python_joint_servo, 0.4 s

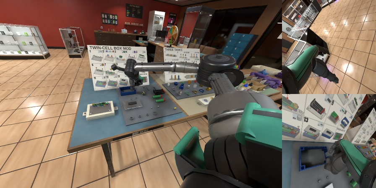R joints 119 62 -119 100 57 -82 98, 563 -399 44, 4 -4 -100, 54 -84 5, 9, tips 17 30 106, 18 64 108, 6 44 74, -10 40 66, -21 40 59. L joints 110 68 -61 106 69 -111 58, 477 359 297, 0 0 -100, -85 -53 0, 96, tips 15 12 123, 21 -106 124, 4 -106 125, -13 -107 122, -28 -104 102. Torso joints 232. Base. Head -40 30. Camera 131 -59 398, 58 -56 -59, -64 -76 9
right.servo_j([2.080, 1.090, -2.073, 1.741, 1.001, -1.427, 1.717])
right.gripper.move(0.009)
right.move_thumb(0.017, 0.030, 0.106)
right.move_index(0.018, 0.064, 0.108)
right.move_middle(0.006, 0.044, 0.074)
right.move_ring(-0.010, 0.040, 0.066)
right.move_little(-0.021, 0.040, 0.059)
left.servo_j([1.921, 1.183, -1.071, 1.850, 1.205, -1.946, 1.009])
left.gripper.move(0.096)
left.move_thumb(0.015, 0.012, 0.123)
left.move_index(0.021, -0.106, 0.124)
left.move_middle(0.004, -0.106, 0.125)
left.move_ring(-0.013, -0.107, 0.122)
left.move_little(-0.028, -0.104, 0.102)
torso.move(0.232)
base.move(0.000, 0.000, 0.000)
head.move(-0.704, 0.522)

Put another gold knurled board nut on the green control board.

right.servo_j([2.031, 1.171, -2.066, 1.583, 0.975, -1.345, 1.629])
right.move_little(-0.022, 0.040, 0.059)
left.servo_j([1.919, 1.185, -1.072, 1.851, 1.204, -1.943, 1.009])
